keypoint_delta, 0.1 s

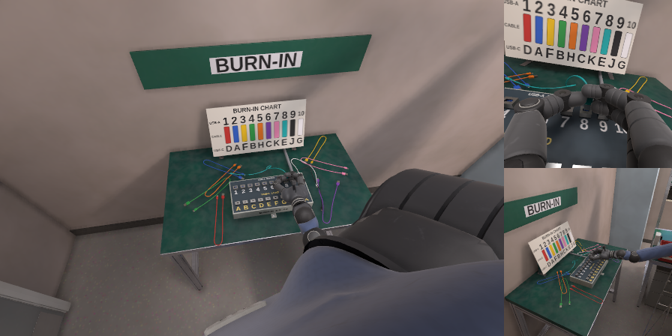R 159 854 662, -14 27 95, 98 -9 17, 0, tips 0 -14 159, 15 -1 157, -15 16 162. Base. Head -35 50. Camera 952, 0 77 64, 100 0 0

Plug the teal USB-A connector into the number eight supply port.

R494505496510493505510491503t500508495i500498499m500488493 B500500500 E501500
